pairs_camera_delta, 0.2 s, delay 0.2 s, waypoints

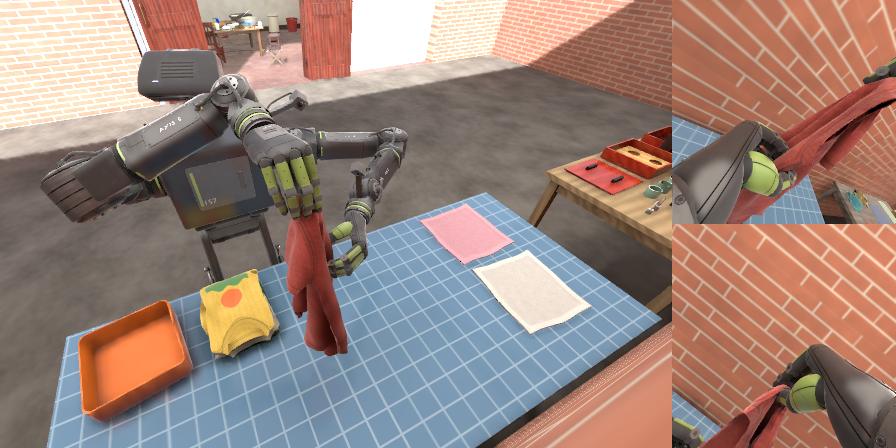R -38 -27 464, 33 92 21, 48 3 -88, 0, tips 15 39 125, 22 50 126, 5 47 126, -13 47 122, -27 49 109. L -27 73 614, -80 51 -30, -58 -56 60, 19, tips 15 -31 125, 21 -65 125, 4 -65 126, -12 -60 122, -27 -62 109. Base. Camera 1607, 0 -74 -68

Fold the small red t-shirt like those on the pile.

R: position x=+1 y=+0 z=+0 thumb thumb_x=+3 thumb_y=+33 thumb_z=-16 index index_x=-4 index_y=-19 index_z=-9 middle middle_x=+0 middle_y=-9 middle_z=-5 ring ring_x=+0 ring_y=+0 ring_z=+0 little little_x=+0 little_y=+1 little_z=+0 | L: position x=+0 y=+0 z=+0 grip=-2 thumb thumb_x=+0 thumb_y=+0 thumb_z=-1 index index_x=+0 index_y=+1 index_z=+0 middle middle_x=+0 middle_y=+1 middle_z=+0 ring ring_x=+0 ring_y=+1 ring_z=+0 little little_x=+0 little_y=+2 little_z=+0 | base forward=+0 left=+0 turn_left=+0.0
